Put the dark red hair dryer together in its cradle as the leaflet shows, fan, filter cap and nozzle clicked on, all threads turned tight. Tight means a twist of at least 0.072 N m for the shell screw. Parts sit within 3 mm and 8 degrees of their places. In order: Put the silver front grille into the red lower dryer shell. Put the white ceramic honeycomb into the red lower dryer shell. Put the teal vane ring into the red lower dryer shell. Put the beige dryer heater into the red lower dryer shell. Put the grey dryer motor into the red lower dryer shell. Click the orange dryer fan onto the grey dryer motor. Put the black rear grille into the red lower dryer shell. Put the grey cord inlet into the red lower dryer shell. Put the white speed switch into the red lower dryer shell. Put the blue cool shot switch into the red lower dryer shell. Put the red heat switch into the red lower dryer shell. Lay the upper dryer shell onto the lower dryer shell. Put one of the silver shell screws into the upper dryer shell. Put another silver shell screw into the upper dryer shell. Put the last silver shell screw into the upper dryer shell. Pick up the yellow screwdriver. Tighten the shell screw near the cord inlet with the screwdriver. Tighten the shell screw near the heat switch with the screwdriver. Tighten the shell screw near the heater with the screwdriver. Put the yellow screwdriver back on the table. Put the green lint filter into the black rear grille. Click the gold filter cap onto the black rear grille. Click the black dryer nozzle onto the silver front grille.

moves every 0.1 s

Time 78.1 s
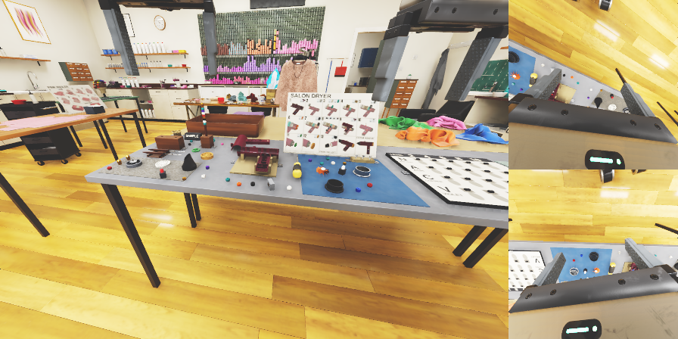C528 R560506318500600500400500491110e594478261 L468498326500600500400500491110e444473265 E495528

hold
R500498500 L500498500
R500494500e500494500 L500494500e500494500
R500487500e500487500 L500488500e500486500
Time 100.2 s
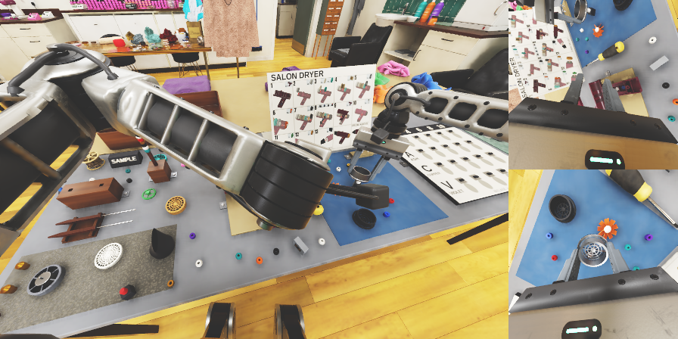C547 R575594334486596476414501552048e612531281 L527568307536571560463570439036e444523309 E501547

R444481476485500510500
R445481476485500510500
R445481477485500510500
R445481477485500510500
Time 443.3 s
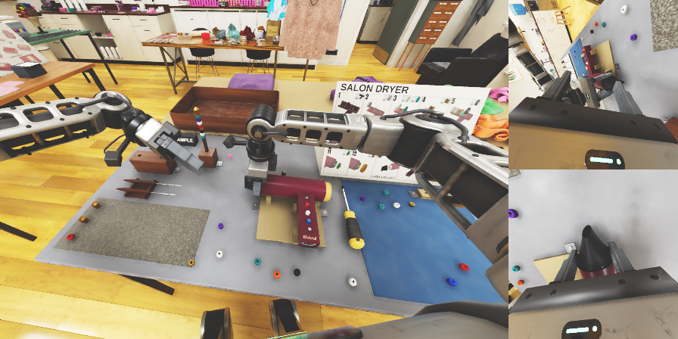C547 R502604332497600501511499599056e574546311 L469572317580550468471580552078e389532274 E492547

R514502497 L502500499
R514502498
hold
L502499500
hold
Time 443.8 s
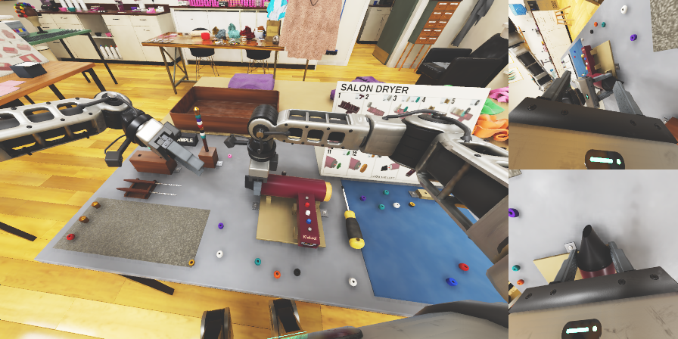C547 R503604332496600501511499599056e575546311 L470572317580550468471580552078e389532274 E492547

L501499500
R513503498
R512503498
R511503498
R507503498
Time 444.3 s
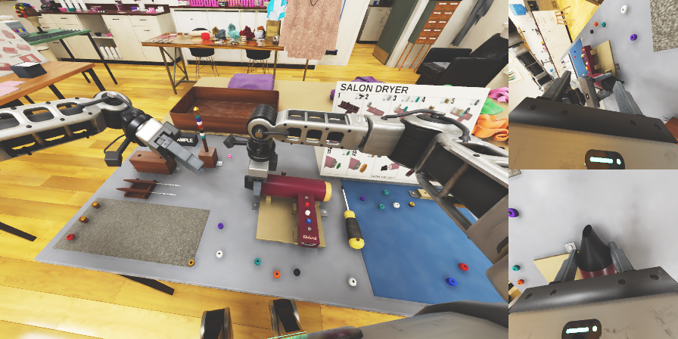C547 R502604332497600501511499599056e574546311 L469572317580550468471580552078e389532274 E492547

R504502499
R500502499
R497501500
R495500500
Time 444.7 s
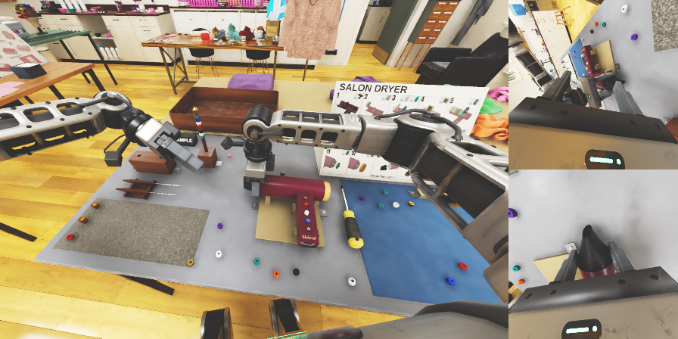C547 R501605332500600500511500599056e571546312 L469572318580550468471580552078e388532274 E492547

R495499501
hold
hold
hold
R498499500
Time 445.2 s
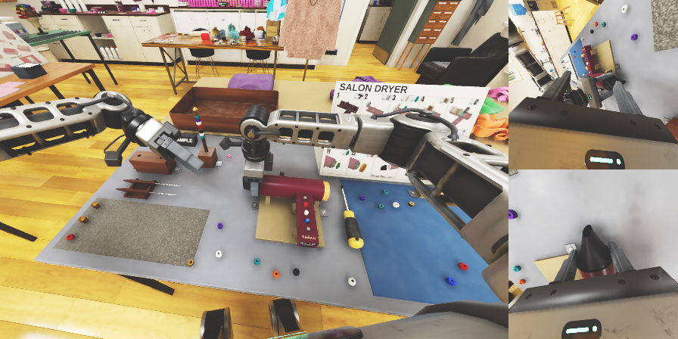C547 R501605332502600500511500599056e569546313 L469572318580550468471580552078e388532274 E492547

R499499500
R500499500
R501500500500500501512
R501500500
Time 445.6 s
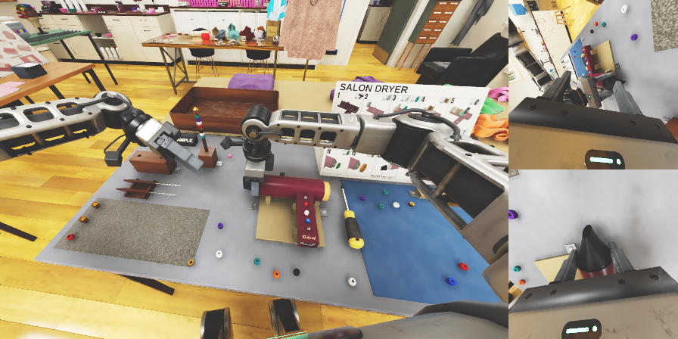C547 R501605332500600500511500599061e571546312 L469572318580550468471580552078e388532274 E492547

hold
hold
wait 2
R500499500
R500495500
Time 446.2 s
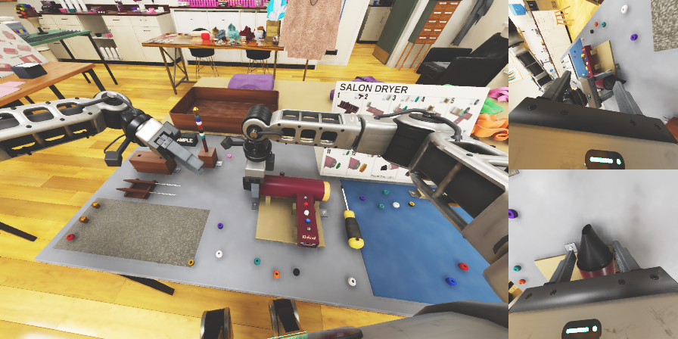C547 R501604332500600500511500599068e571546312 L469572318580550468471580552078e388532274 E492547

R501488500
R502478500
R504470500
R513468499
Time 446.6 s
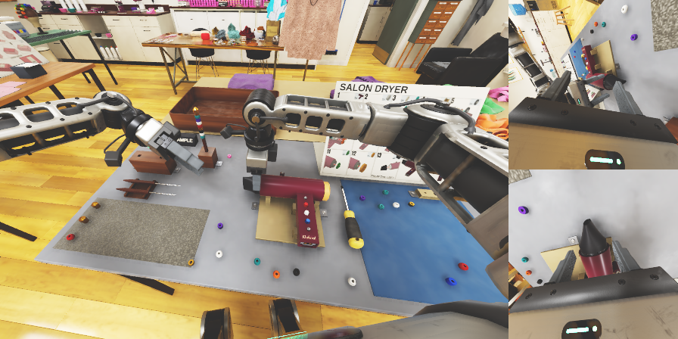C547 R503594332500600500511500599068e572542313 L469572318580550468471580552078e388532274 E492547

R524471497
R537475496
R545478495
R548480494
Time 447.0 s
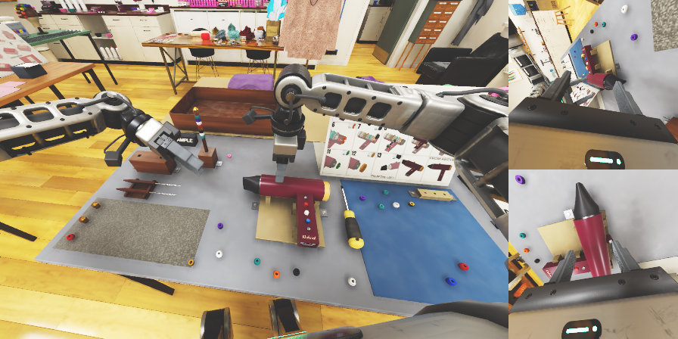C547 R519584330500600500511500599068e585537309 L469572318580550468471580552078e388532274 E492547

R545482494500500499522
R534486496
R521492498
R510496500499500500500
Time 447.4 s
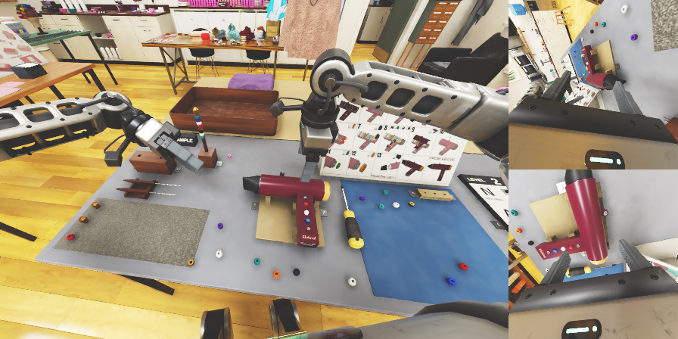C547 R532579329500600500511499599090e598534302 L469572318580550468471580552078e388532274 E492547

hold
R500500500
hold
hold
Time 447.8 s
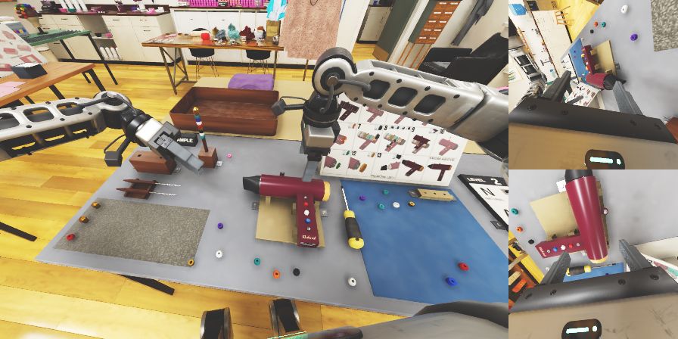C547 R532578328500600500511500599090e598534302 L469572318580550468471580552078e388532274 E492547

hold
hold
hold
hold
